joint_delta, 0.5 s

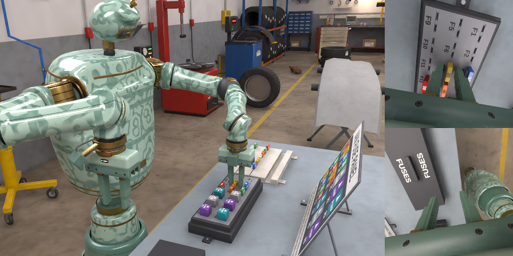R joints 111 84 -97 124 -124 117 -93, 355 -384 222, -1 0 -100, -100 -7 1, 40. L joints 83 23 -93 91 109 -100 11, 474 79 70, 0 1 -100, 100 1 0, 22. Torso joints 358. Base. Camera 819 -911 618, -43 84 -32, 90 45 -3

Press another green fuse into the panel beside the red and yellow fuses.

L547596513572560464486500 B500500500
